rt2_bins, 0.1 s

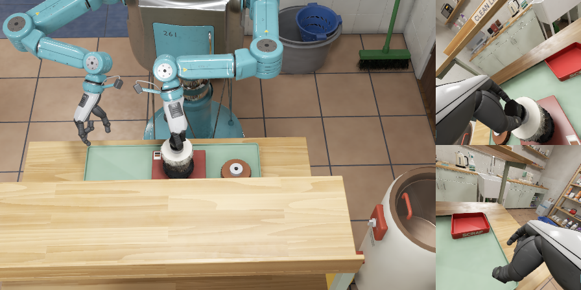R 505 -230 137, 29 31 -91, 72 -69 0, 37, tips 15 11 124, 15 83 125, 6 44 74. L 541 17 194, 0 -1 -100, -90 -44 1, 20, tips 15 -22 124, 15 -70 125, 7 -45 63. Base. Camera 1506 192 1572, -57 -3 -82, -7 100 1

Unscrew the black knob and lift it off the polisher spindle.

0 128 128 128 128 128 128 155 128 128 128 128 128 128 128 128 128 128 128 128 128 128 164 205 128 132 128 128 124 128 128 129 129 128 128 128
